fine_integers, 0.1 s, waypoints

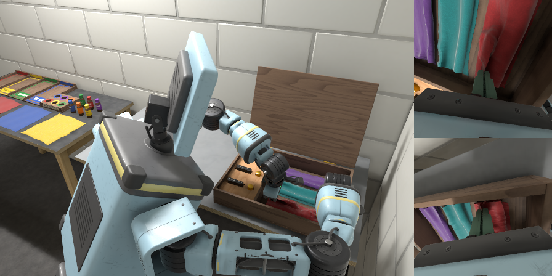R 643 -221 42, 23 17 -96, -78 -55 -29, 2. L 529 -61 43, 22 16 -96, -78 -55 -28, 2. Base. Camera -53 -690 891, 36 75 -56, 89 -45 -3
64274,-22132,4162,-25553,13193,-1856,223,52895,-6089,4344,-25628,13261,-1846,230,0,0,0

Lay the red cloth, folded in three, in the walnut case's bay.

64365,-21954,4162,-25588,13222,-1765,1223,52986,-5911,4344,-25712,13292,-1867,1230,-2,6,0
